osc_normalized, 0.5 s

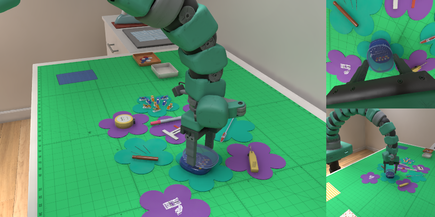R 662 72 52, 0 0 -100, 84 54 0, 70. Camera 378 -473 514, 29 82 -49, 94 -33 0

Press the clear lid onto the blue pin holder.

[-0.022, 0.050, -0.026, -0.006, -0.003, 0.013, -0.15]
